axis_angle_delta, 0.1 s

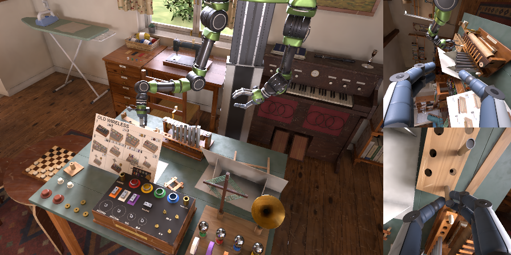R 376 -570 139, -4 -1 -100, -99 -15 4, 5, tips 0 -11 145, 12 13 146, -12 10 147. L 316 -42 357, 12 -96 -27, -9 26 -96, 44, tips 0 31 145, 12 -31 147, -12 -30 147. Base. Camera 1523 -110 1133, -76 -11 -64, -17 99 3

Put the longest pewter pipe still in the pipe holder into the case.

right position: 0.0 -0.1 1.1; gripper: 0.0; thumb: 0.0 0.7 -0.3; index: 0.0 -0.5 -0.2; middle: 0.0 -0.4 -0.2
left gripper: 4.4; thumb: 0.0 0.0 0.0; index: 0.0 0.0 -0.1; middle: 0.0 0.0 0.0
base: 0.0 0.0 0.0
